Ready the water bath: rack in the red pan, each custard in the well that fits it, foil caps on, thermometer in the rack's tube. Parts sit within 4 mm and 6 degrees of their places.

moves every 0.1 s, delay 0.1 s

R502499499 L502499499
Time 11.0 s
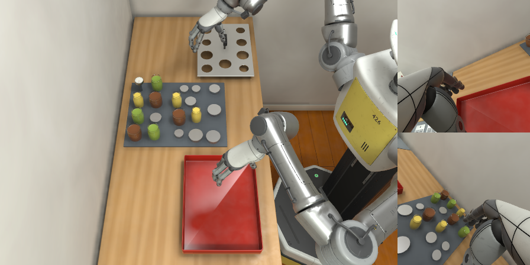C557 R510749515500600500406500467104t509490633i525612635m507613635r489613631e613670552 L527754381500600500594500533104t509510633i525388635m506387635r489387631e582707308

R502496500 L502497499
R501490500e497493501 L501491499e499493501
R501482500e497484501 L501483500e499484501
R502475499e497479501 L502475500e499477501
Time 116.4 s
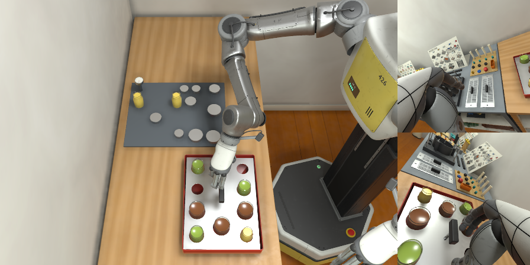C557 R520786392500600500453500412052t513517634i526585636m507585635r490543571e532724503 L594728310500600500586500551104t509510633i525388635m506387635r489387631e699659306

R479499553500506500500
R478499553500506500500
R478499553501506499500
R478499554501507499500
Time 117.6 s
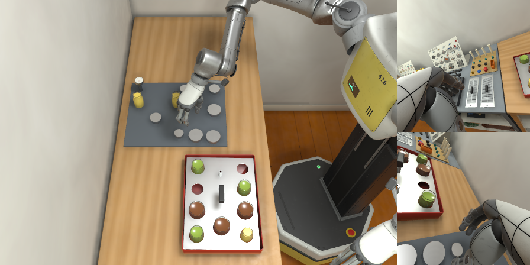C557 R491786459500600500431500428052t513517634i526585636m507585635r490543571e549710551 L594728310500600500586500551104t509510633i525388635m506387635r489387631e699659306

R479502552500505500500e512486516
R479503553500505500500e510486513
R479505551500504500500e510490511
R480507548500504501500e506491507
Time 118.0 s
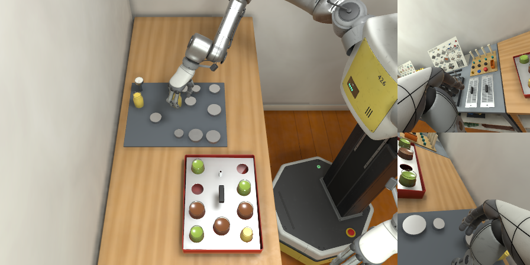C557 R483788478500600500426500432052t513517634i526585636m507585635r489543571e555705559 L593728310500600500586500551104t509510633i525388635m506387635r489387631e700660306

R485511538501503501500e502498503
R491513523
R497511510
hold
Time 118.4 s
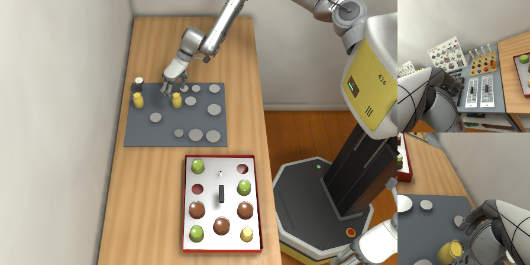C557 R476793494500600500424500435052t513517634i526585636m507585635r490543571e557703561 L593728310500600500586500551104t509510633i525388635m506387635r489387631e699659306

R501500500
hold
hold
hold
R501500500
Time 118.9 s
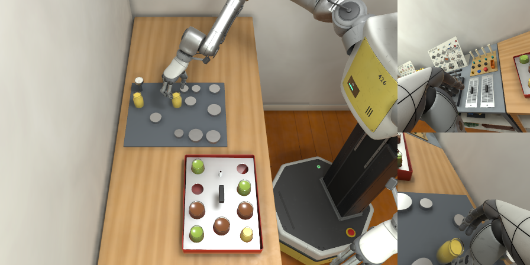C557 R476793494500600500424500435052t513517634i526585636m507585635r490543571e557704561 L594728310500600500586500551104t509510633i525388635m506387635r489387631e699659306

R502500499
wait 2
R501499500
hold
R501500500t500502500i500498500m500499500
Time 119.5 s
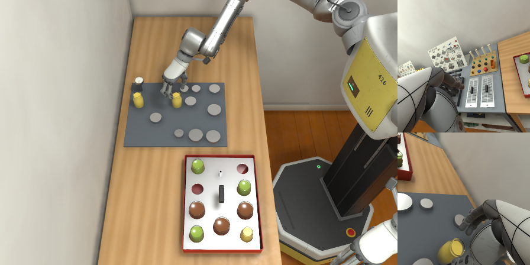C557 R476793494500600500424500435052t513517634i526585636m507585635r490543571e557704561 L593728310500600500586500551104t509510633i525388635m506387635r489387631e699659306

R500506501t501505500i500495500m500495500
R500512501i500495500
R501514501t501504500i500494500m500496500
R501511501t501504500i500494500m500496500
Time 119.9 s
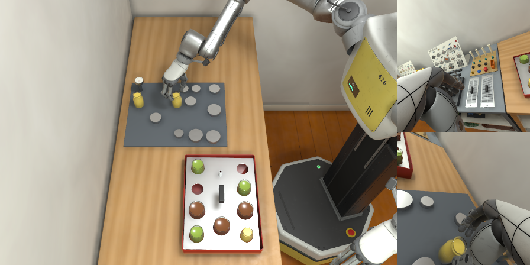C557 R476797494500600500424500435043t514521634i526580636m507580635r489543571e556706560 L594728310500600500586500551104t509510633i525388635m506387635r489387631e699659306

R501505501i500494500m500496500
Rt501504500i500494500m500496500
Rt501504500i500494500m500496500
R501499500t501504500i500494500m500496500
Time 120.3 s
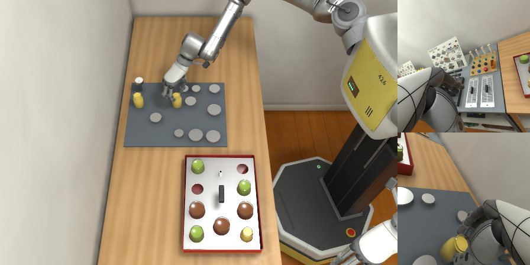C557 R476799494500600500424500435034t514525634i526573636m507576635r490543571e556708560 L593728310500600500586500551104t509510633i525388635m506387635r489387631e699659306

Rt501504500i500499499m500496500
Rt500499500i499500499m500496500
Rt500504499i499496499m500499500
Rt501512497i499491498m500496498r500500498
Rt502517496i499490498m499494498r500500497
Rt501516496r500500497
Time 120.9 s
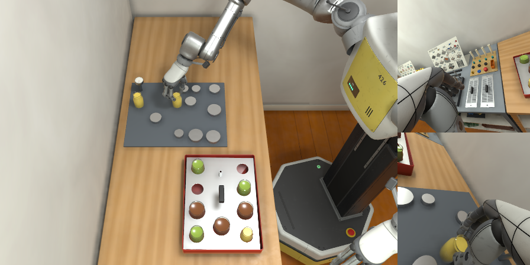C557 R476799494500600500424500435028t515527634i526570635m507572635r490543571e556708560 L593728310500600500586500551104t509510633i525388635m506387635r489387631e699659306

Rt501516496r500500497
R501498500t501515497m500495498r500500497
R501491500t501515497r500500497
R501482498t501515497r500500497
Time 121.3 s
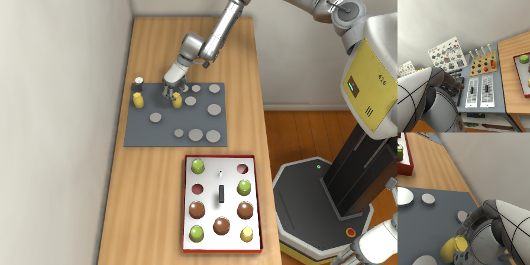C557 R476799494500600500424500435027t515528634i526570636m506571635r490544566e556708560 L593728310500600500586500551104t509510633i525388635m506387635r489387631e699659306

R503471491t501516496i498490498m500494498r500501497
R505464482t501516496r500501497
R508464468500498500500t501518495i498489497m500493497
R510469456500497499500t501520494i498488496m500492497r500501498
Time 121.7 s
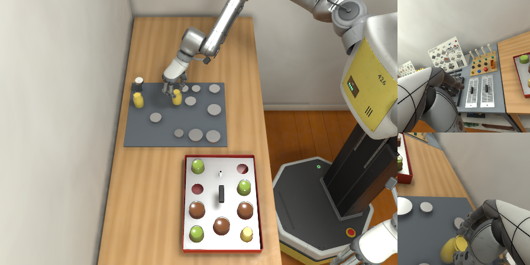C557 R477789491500600500424500435027t515528634i526570636m506571635r490544562e557703561 L593728310500600500586500551104t509510633i525388635m506387635r489387631e699659306

R511477448500496499500t501521494i498487496e484497481
R512483445500496500500t501521494r499502499e481501478
R513489443500496500500t501521494e479504474
R513492444499496500500t501521494
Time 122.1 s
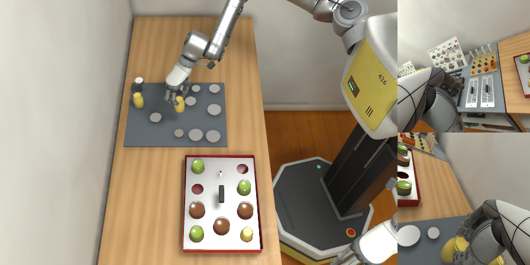C557 R480780474500600500427500432027t515528634i526570636m507571635r489545561e551701555 L593728310500600500586500551104t509510633i525388635m506387635r489387631e699659306

R514494443499495500500t501521494
R514496444500495500500t501521494
R513498443500495500500t501521494
R512498443499495501500t500521494e480510461
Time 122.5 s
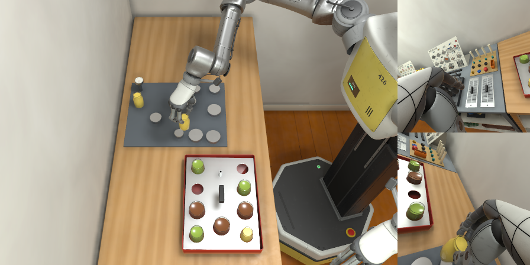C557 R486778447501600500432501427027t515528634i526570636m507571635r489547560e542705543 L594728310500600500586500551104t509510633i525388635m506387635r489387631e699659306

R513500443499495501500t500521494e481510458
R513501445500495500500t500521494e483508457
R513501444500495500500t500521494e485509455
R513503444499495500500t500521494e487512452
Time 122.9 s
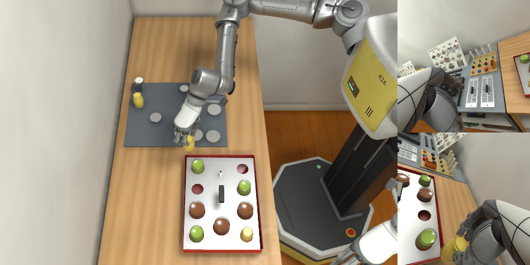C557 R491778424500600500437501422027t515528634i526570636m507571635r489547560e535709526 L593728310500600500586500551104t509510633i525388635m506387635r489387631e699659306

R513505445499496501500t500521494e490513452
R513509449499497501500t500521494e493513454
R511513458499498501500t500521494e496515459
R508516469500498501500t500521494e499516468
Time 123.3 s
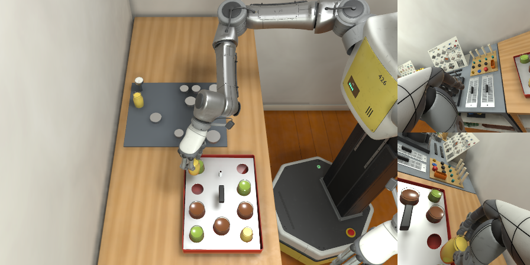C557 R496781400500600500442500419027t515528634i526570636m507571635r489547560e530713507 L594728309500600500586500551104t509510633i525388635m506387635r489387631e699659306

R504517483t500521494
R502515495t500521494
R501509501499500500500t500521494
Rt500521494
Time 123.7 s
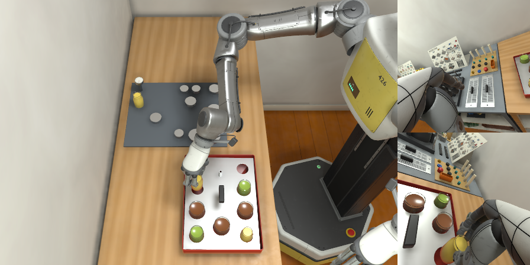C557 R497788391500600501443501418027t515528634i526570636m507571635r489547560e530719498 L593728309500600500586500551104t509510633i525388635m506387635r489387631e699659306

Rt499521494
Rt499521494
Rt499521494
Rt499521494
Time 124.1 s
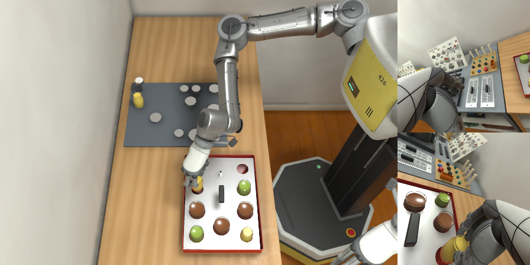C557 R498789391500600500443500418027t515528634i526570636m507571635r489547560e531720498 L594728310500600500586500551104t509510633i525388635m506387635r489387631e700659306

R500498503t499521494
Rt499521494
Rt499521494
Rt499521494
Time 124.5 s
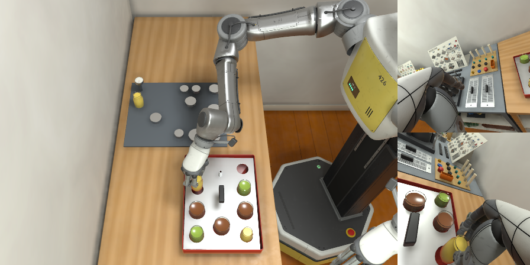C557 R497789392500600500443500418027t515528634i526570636m507571635r489547560e531720498 L594728310500600500586500551104t509510633i525388635m506387635r489387631e699659306

Rt499521494
Rt499521494
R501501502499500500500t499521494
R501505503497500499500t499521494
R501508503497500498500t498521494
R501510502t498521494
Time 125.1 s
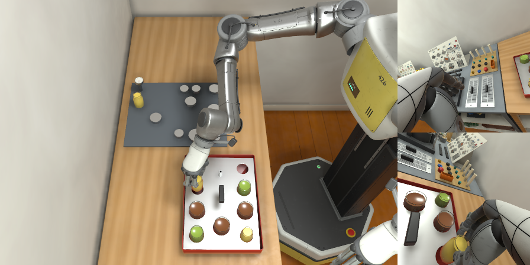C557 R498790392501600499443499418027t515528634i526570636m507571635r489547560e531721499 L594728310500600500586500551104t509510633i525388635m506387635r489387631e699659306

R501511501t498521494
R501510501t498521494
R501511501t498521494
R501514501t498521494
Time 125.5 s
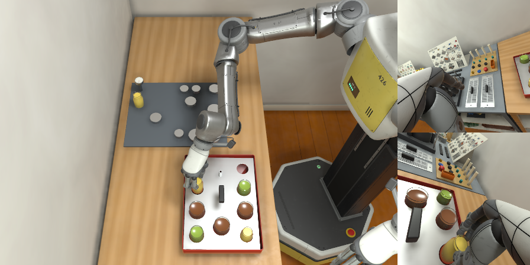C557 R498794392502600497443499418027t515528634i526570636m507571635r489547560e532725499 L593728310500600500586500551104t509510633i525388635m506387635r489387631e699659306

R501514502t498521494
R500509502t498521494
R501504501t498521494i499488496
Rt498521494
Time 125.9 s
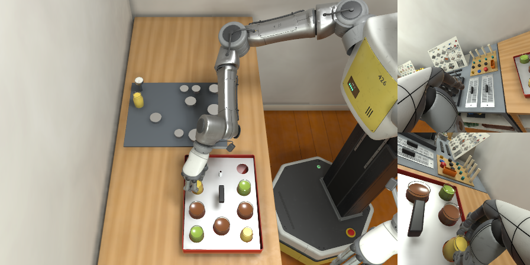C557 R498799392502600497443499418027t515528634i526570636m507571635r489547560e533729498 L594728310500600500586500551104t509510633i525388635m506387635r489387631e699659306

Rt498521494
Rt498521494
Rt498521494
Rt499511497i499494498m500496498
Rt500499500i499500500m500499500
Ri500501500m500501500
hold
